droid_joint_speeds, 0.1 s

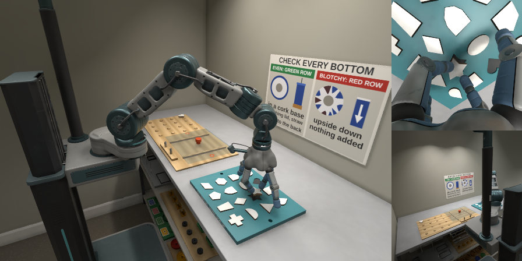R joints 65 -28 42 83 0 55 -37, 496 -424 55, 0 0 -100, 100 1 0, 23, tips 0 -20 157, 97 0 155, 0 22 158, -98 0 156. Torso joints 589. Base. Camera 25 -924 558, 39 83 -40, 90 -43 -1

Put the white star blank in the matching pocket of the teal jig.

[0.01, -0.01, 0.04, 0.08, 0.00, -0.12, 0.01, 0.95, 0.000, 0.000, 0.000, 0.000, 0.000, 0.000, 0.000, 0.000, 0.000, 0.000, 0.000, 0.000, 0.000, 0.000, 0.000, 0.00]
